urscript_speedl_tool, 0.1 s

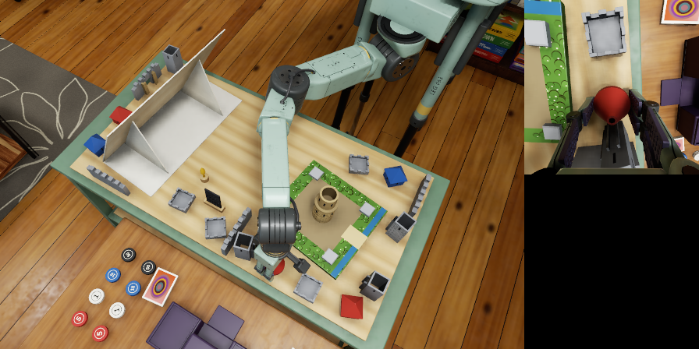R 25 930 260, 0 100 -1, -61 -1 -79, 54. Base. Camera 985, 0 88 48, 100 0 0

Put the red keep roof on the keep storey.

speedl(in_tool([0.013, -0.148, -0.179, 0.00, 0.00, 0.00]), a=5)
rq_move(161)
set_base([0.000, 0.000, 0.00])
